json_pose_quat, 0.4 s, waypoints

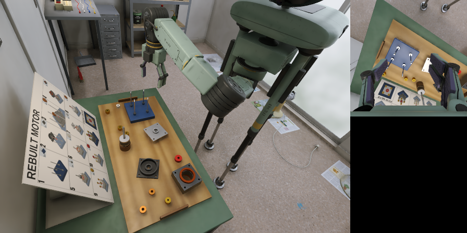R 509 -289 201, 0 0 -100, -14 99 0, 90. Base. Camera 975 207 646, -58 -42 -69, -68 72 14
{"arm": {"position": [0.509, -0.289, 0.201], "rotation": [0.001, -0.072, 0.997, -0.002], "gripper": 0.090}, "base": [0.000, 0.000, 0.000]}

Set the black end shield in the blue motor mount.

{"arm": {"position": [0.612, -0.176, 0.137], "rotation": [0.001, -0.208, 0.978, -0.001], "gripper": 0.088}}
